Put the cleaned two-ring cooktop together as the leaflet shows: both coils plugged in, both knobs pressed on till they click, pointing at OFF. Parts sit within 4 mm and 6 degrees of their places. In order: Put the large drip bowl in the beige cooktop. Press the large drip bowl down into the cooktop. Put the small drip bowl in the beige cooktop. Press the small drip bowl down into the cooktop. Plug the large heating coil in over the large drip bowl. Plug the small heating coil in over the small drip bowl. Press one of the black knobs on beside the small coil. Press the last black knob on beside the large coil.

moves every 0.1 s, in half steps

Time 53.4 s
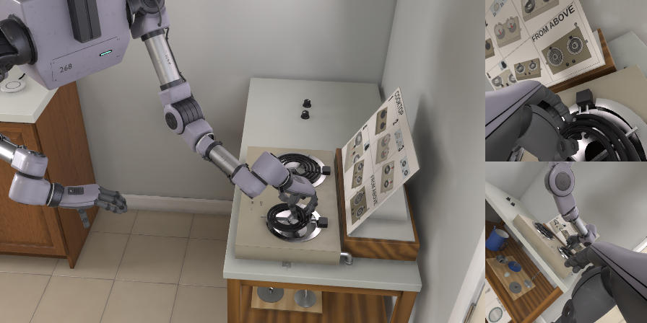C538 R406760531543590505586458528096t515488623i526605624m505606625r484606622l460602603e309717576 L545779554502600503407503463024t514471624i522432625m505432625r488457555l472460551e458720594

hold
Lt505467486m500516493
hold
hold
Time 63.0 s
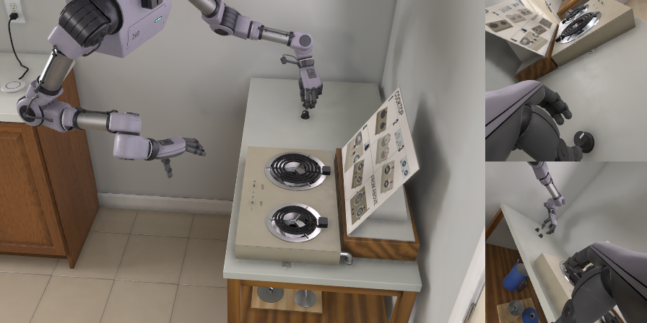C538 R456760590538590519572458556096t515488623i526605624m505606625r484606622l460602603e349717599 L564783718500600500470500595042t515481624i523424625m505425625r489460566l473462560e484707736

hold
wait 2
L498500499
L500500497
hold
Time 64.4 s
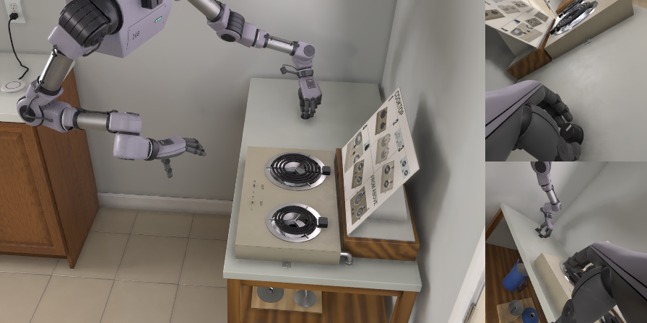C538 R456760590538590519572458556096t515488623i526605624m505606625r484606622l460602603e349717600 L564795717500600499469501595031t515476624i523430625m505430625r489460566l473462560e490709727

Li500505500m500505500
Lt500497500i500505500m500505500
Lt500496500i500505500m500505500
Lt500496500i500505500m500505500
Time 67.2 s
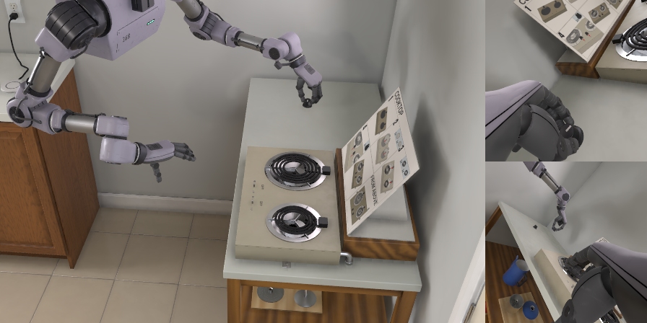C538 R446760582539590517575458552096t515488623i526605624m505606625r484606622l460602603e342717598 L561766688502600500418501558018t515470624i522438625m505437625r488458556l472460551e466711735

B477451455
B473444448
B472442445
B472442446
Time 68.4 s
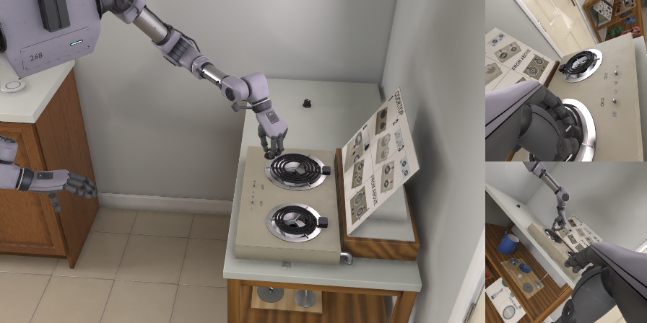C538 R382760546543590504587458527096t515488623i526605624m505606625r484606622l460602603e285717592 L524766613502600500440501580018t515470624i522438625m505437625r488458556l472460551e446712684

hold
hold
hold
hold
L494498481500476500500
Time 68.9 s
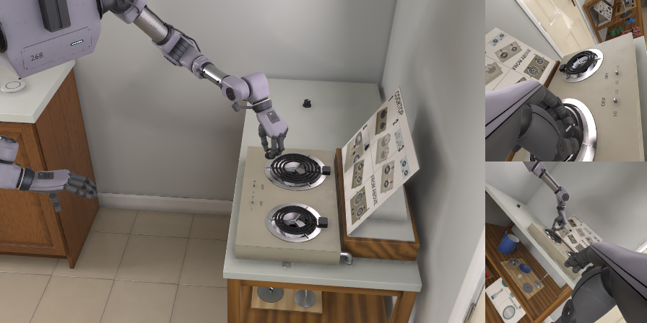C538 R382760546543590504587458527096t515488623i526605624m505606625r484606622l460602603e286717592 L524766613502600500439501580018t515470624i522438625m505437625r488458556l472460551e446711684

L487496463500450500500
L480494446499432502500
L480494443500424500500
L481492441498422499500
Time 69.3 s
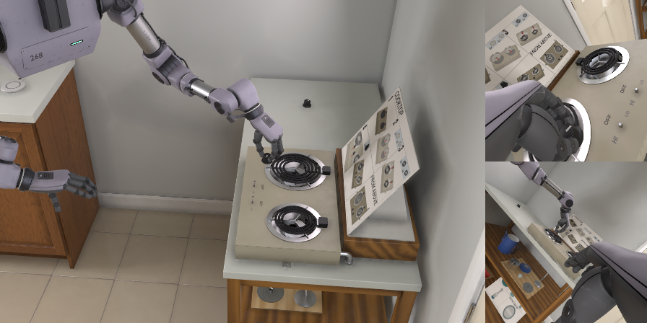C538 R382760546543590504587458527096t515488623i526605624m505606625r484606622l460602603e286717593 L521765604501600499412501547018t515470624i522438625m505437625r488458556l472460551e436724667

L480492440498420499500
L481492441500420500500
L481492439500420500500
L479494437501420498500
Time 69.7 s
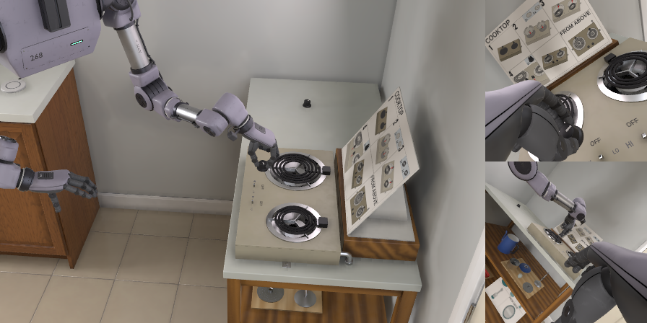C538 R382760546543590504587458527096t515488623i526605624m505606625r484606622l460602603e286717593 L517763592501600498400501493018t515470624i522438625m505437625r488458556l472460551e427730639

L478494439501420498500
L480496440500422500500
L481498439500420500500
L481504439503422500500
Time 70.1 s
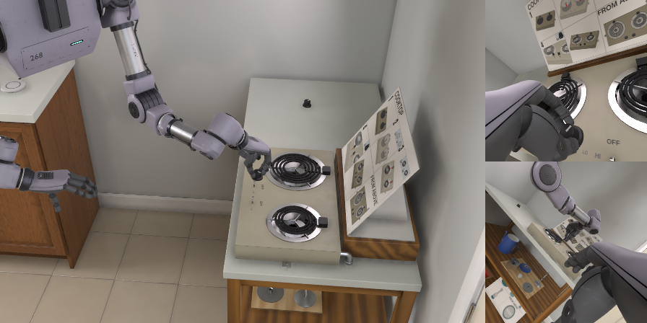C538 R382760546543590504587458527096t515488623i526605624m505606625r484606622l460602603e286717593 L513763580502600499420501440018t515470624i522438625m505437625r488458556l472460551e427725615

L482510444503422500500
L487522460500428500500
L493530480500438500500
L496524492500464500500
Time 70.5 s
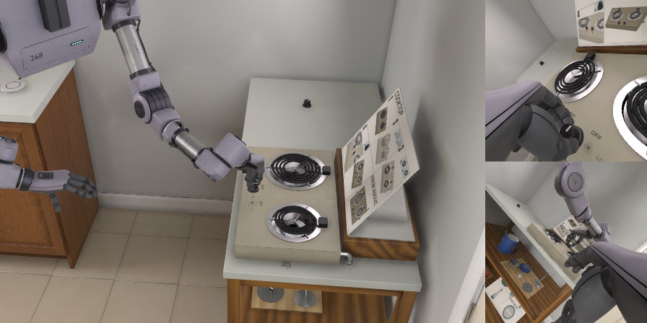C538 R382760546543590504587458527096t515488623i526605624m505606625r484606622l460602603e286717592 L510767571503600501460502408018t515470624i522438625m505437625r488458556l472460551e436714599

L500510497500486500500
hold
Lt506467486i499517493m500518491r500499499l500499500
hold
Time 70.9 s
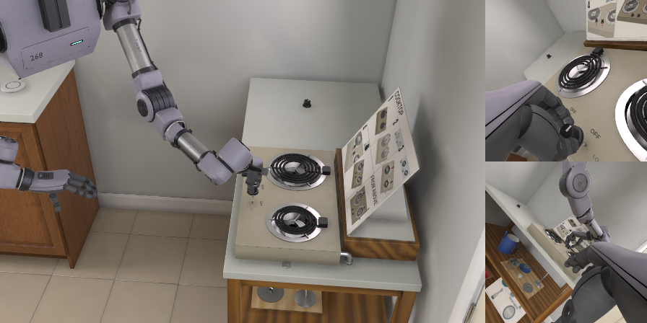C538 R382760546543590504587458527096t515488623i526605624m505606625r484606622l460602603e286717592 L510768571503600501466502406018t515470624i522438625m505437625r488458556l472460551e437712598

hold
hold
hold
L502500501
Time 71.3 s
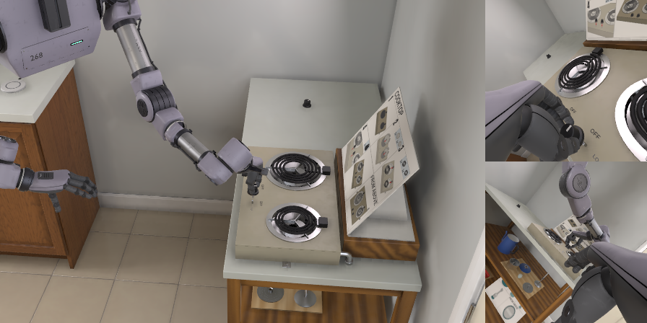C538 R382760546543590504587458527096t515488623i526605624m505606625r484606622l460602603e286717592 L510768571503600501466502406018t517471624i522438625m505438625r488457555l472460551e437712598

hold
hold
Lt503467486
hold
L500504500
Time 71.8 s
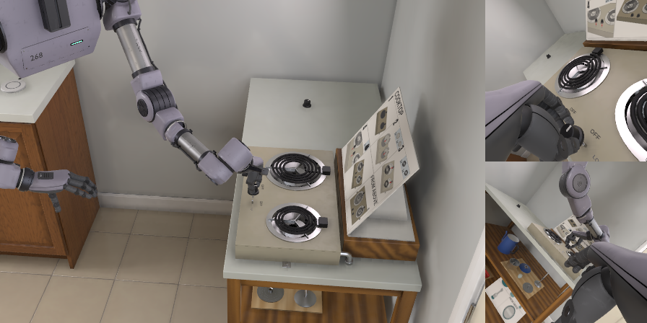C538 R382760546543590504587458527096t515488623i526605624m505606625r484606622l460602603e286717592 L510768571503600501465502406018t516471624i522438625m505438625r488457555l472460551e437712598

L497520500500508500500
L496538502501514498500
L495542504
L497532500500504500500
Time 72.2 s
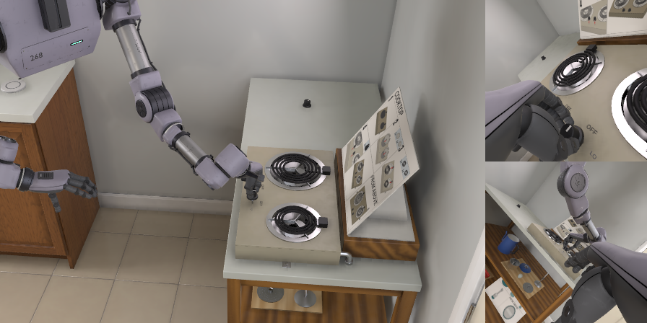C538 R382760546543590504587458527096t515488623i526605624m505606625r484606622l460602603e286717592 L509774571503600502460503408018t516471624i522438625m505438625r488457555l472459551e436714599

L501524498
L500520500
L499512502
hold
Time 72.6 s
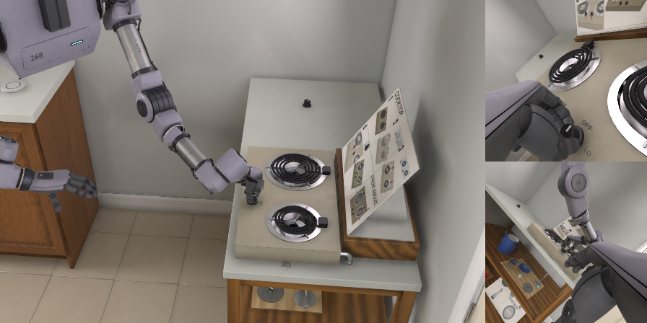C538 R382760546543590504587458527096t515488623i526605624m505606625r484606622l460602603e286717592 L509778571503600501459502409018t516471624i522438625m505438625r488457555l472459551e437713599

L499502502
hold
L499504502
L498512503500498500500
L496520505
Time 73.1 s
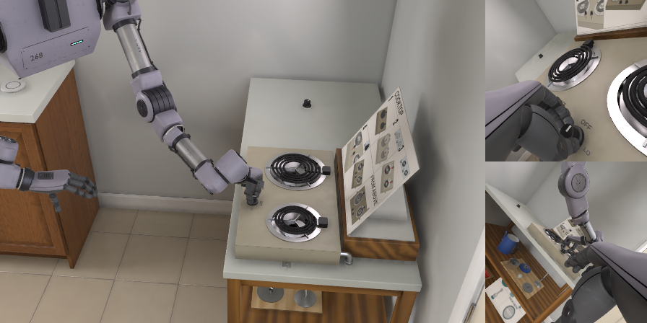C538 R382760546543590504587458527096t515488623i526605624m505606625r484606622l460602603e286717592 L509779571503600501460502408018t516471624i522438625m505438625r488457555l472459551e437713599

L494524505
L491528506
L490528507m500516493
L490524507
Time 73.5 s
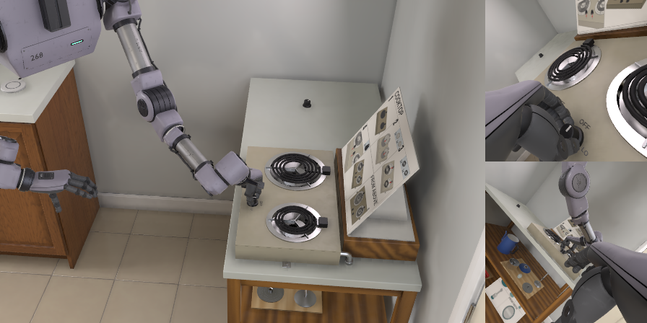C538 R383760546543590504587458527096t515488623i526605624m505606625r484606622l460602603e286717592 L510780571504600501460503408018t516471624i522439625m505438624r488457555l472459551e437713598

L495510504
L497498500
L499496502
L499496502
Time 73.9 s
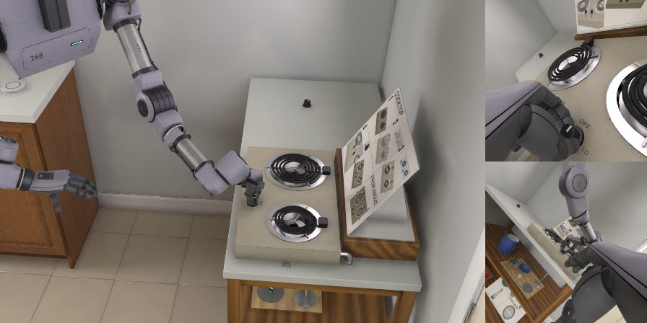C538 R382760546543590504587458527096t515488623i526605624m505606625r484606622l460602603e286717592 L510780571503600501460502408018t516471624i522439625m505438625r488457555l472459551e437713598

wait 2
L499498502t501482494i499509497m500508496
L499498502500498500500t500499500i500501500m500501500
L499500502t500501500i500499500m500499500
hold
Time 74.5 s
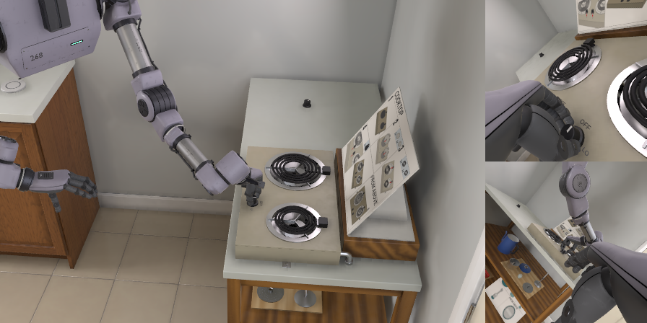C538 R382760546543590504587458527096t515488623i526605624m505606625r484606622l460602603e286717592 L510780571503600501461502408022t516474624i522437625m505437626r488457555l472459551e438712598

L499490502t500500499i500499500m500499500
L504474505
L519452529500510500500t500502500i500497500m500496500
L536438559500520500500t500501500r500501502l500501501
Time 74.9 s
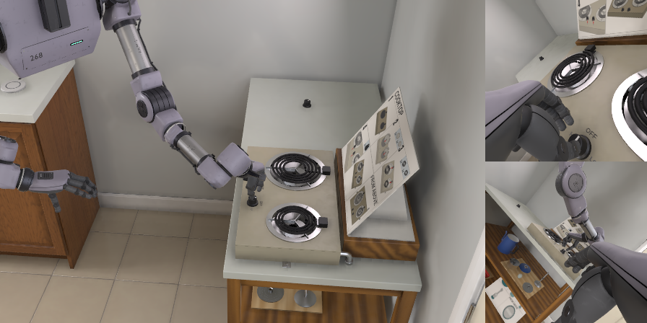C538 R382760546543590504587458527096t515488623i526605624m505606625r484606622l460602603e286717592 L512773575503600501457502410025t516475624i522435625m505435625r488457555l472460551e437714601

L547446582500524500500t500504500i501494500m500493500r500502504l500502504
L546464579500522500500t499506500i501491500m500492500r500501505l501502505
L530482550502514501500t499506500i501491500m500492500r500501505l501502505
Lr500501506l500501504
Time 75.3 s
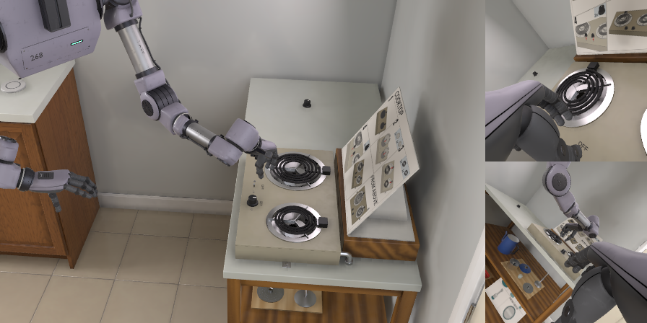C538 R382760546543590505587458527096t515488623i526605624m505606625r484606622l460602603e286717592 L519766588503600501445502416040t515481624i523426625m505426626r489459561l473462556e438721614

Lr500501505l500500503
L500500500500500500500l500500502
Lr500500502
L500500500l500500501
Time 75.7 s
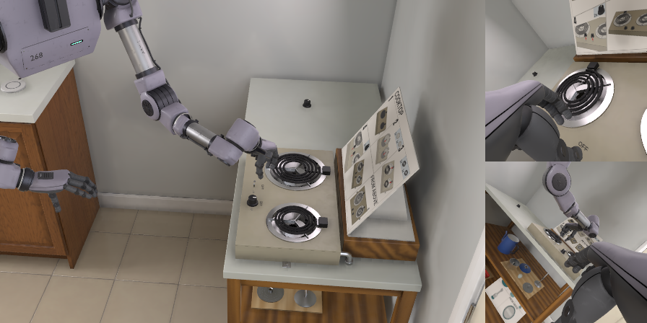C538 R382760546543590504587458527096t515488623i526605624m505606625r484606622l460602603e286717592 L519766588502600501445502416043t515482624i523424625m505424626r489460566l473462559e438721614

B500501501
B502508507
B505520519
B508534534
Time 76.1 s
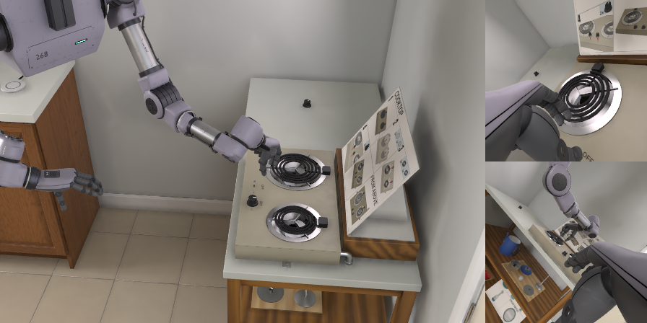C538 R388760549542590506586458530096t515488623i526605624m505606625r484606622l460602603e289717592 L524766596502600501448502414043t515482624i523424625m505424626r489460566l473462559e440721617

B510546547
B511555555
B513562561
B513564563
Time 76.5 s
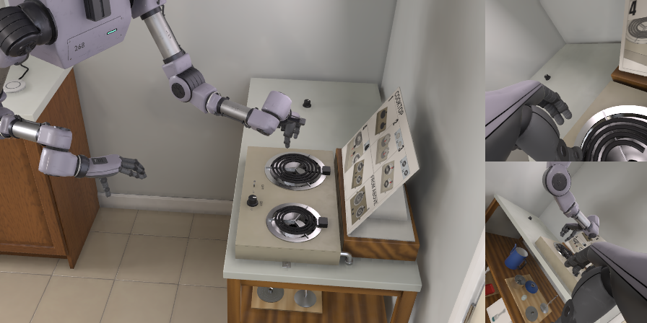C538 R418760568541590513580458543096t515488623i526605624m505606625r484606622l460602603e311717594 L545766636502600501463502407043t515482624i523424625m505424626r489460566l473462559e457721641

B512561561
B511555556
B510547548
B508535536
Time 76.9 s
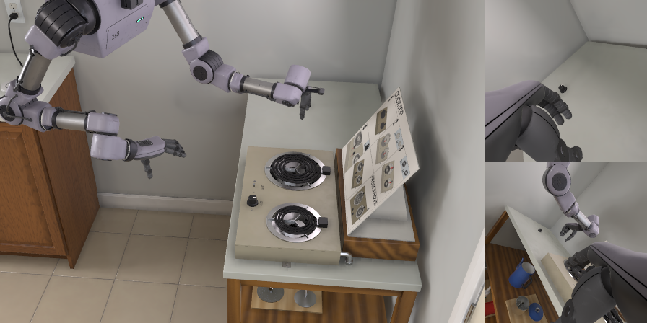C538 R443760591539590519572458555096t515488623i526605624m505606625r484606622l460602603e334717600 L558766677502600501477502403043t515482624i523424625m505424626r489460566l473462559e471721670

B505522522
hold
hold
hold
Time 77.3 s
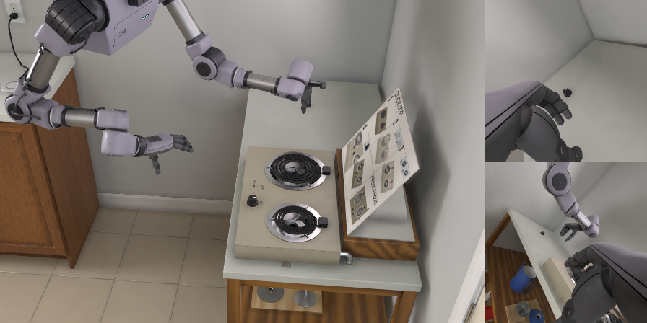C538 R446760594538590520571458557096t515488623i526605624m505606625r484606622l460602603e340717602 L558766683502600501480502402043t515482624i523424625m505424626r489460566l473462559e473721678

hold
hold
hold
L507508538500510500500
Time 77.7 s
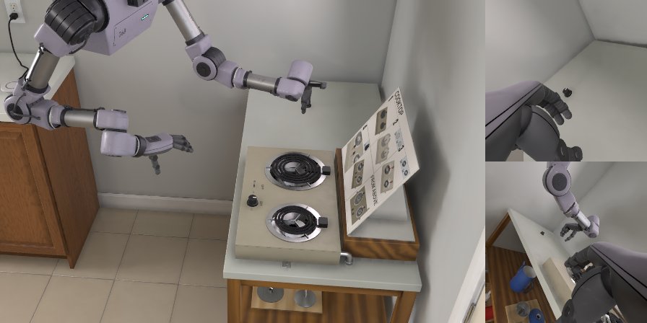C538 R446760594538590520571458557096t515488623i526605624m505606625r484606622l460602603e339717602 L559766683502600502479502402043t515482624i523424625m505424626r489460566l473462559e473721677

L515514578500520500500
L517520615499526502500
L520522621499530502500
L522524628499532502500
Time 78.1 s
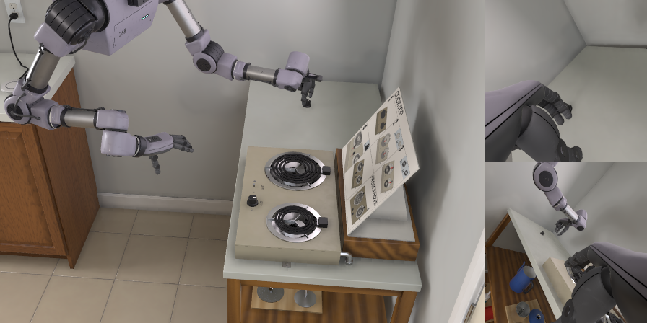C538 R446760594538590520571458557096t515488623i526605624m505606625r484606622l460602603e339717602 L563771706501600501461501408043t515482624i523424625m505424626r489460566l473462559e471723694

L522524631500532500500
L522526631500532500500
L521534623499532502500
L517548595499528502500
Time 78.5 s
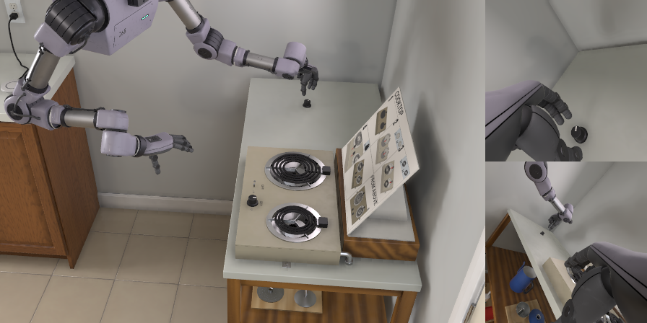C538 R446760595538590520571458557096t515488623i526605624m505606625r484606622l460602603e339717602 L567777732499600500440500420043t515482624i523424625m505424626r489460566l473462559e471721716

L511556563500522500500
L503542530500514497500
hold
L500504503500500500500
